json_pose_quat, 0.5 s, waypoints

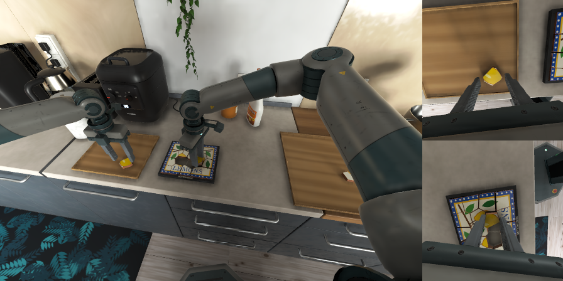R 543 5 51, 0 0 -100, -85 52 0, 37. L 582 306 50, 0 0 -100, -18 -98 0, 63. Base. Head -6 46. Camera 137 -6 583, 69 -7 -72, -10 -99 0
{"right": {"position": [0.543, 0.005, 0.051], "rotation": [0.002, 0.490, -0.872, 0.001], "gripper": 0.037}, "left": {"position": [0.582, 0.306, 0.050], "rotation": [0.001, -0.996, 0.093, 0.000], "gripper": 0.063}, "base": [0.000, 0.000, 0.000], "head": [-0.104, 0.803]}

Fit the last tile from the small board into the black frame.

{"right": {"position": [0.546, 0.007, 0.050], "rotation": [0.000, 0.489, -0.872, 0.001], "gripper": 0.000}, "head": [-0.101, 0.803]}
